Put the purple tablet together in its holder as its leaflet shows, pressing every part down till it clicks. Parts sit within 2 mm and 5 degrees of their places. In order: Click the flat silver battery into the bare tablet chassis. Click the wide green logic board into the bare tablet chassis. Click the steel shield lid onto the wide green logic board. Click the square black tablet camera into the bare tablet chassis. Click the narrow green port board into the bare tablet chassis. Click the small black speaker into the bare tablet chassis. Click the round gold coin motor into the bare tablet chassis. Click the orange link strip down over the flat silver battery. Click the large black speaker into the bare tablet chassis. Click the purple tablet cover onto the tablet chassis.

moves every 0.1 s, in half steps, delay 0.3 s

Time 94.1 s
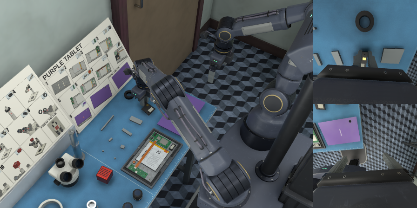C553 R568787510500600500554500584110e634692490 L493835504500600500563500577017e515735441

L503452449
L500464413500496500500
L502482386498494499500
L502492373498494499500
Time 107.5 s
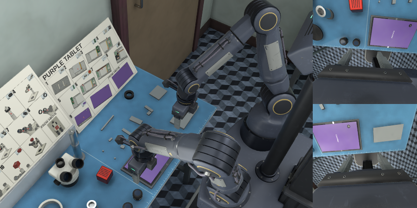C553 R532800459500600500553500585084e588695488 L496801402500600501554500584082e541692362

hold
R503498502
R503498504 L503500502
hold
R502500501
L503498499
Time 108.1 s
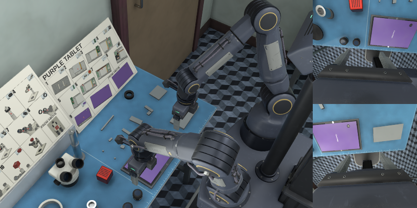C553 R532800459500600500553500585090e588695488 L496801403500600500554500584090e541692362

hold
hold
hold
hold
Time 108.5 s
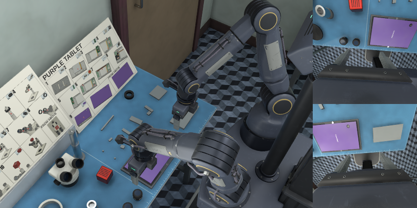C553 R532801460500600500553500585090e588695488 L496801403500600500554500584090e541692362

hold
hold
hold
hold
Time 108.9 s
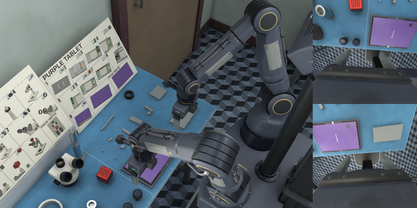C553 R532801460500600500553500585090e588695488 L496801403500600500554500584090e541692362

done
